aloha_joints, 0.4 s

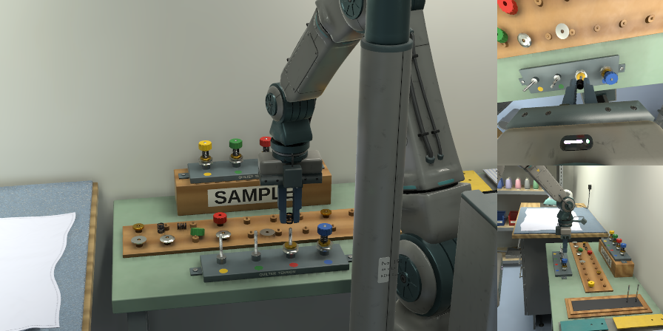R joints -15 19 -2 119 1 42 20, 473 98 96, 0 0 -100, -14 -99 0, 13. Torso joints 507. Base. Camera -845 465 791, 90 -20 -40, -22 -97 -2
[-0.268, 0.337, -0.043, 2.071, 0.025, 0.730, 0.351, 0.12, 0.507, 0.000, 0.000, 0.000]

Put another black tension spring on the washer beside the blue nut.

[-0.262, 0.322, -0.032, 2.097, 0.019, 0.718, 0.307, 0.00, 0.507, 0.000, 0.000, 0.000]
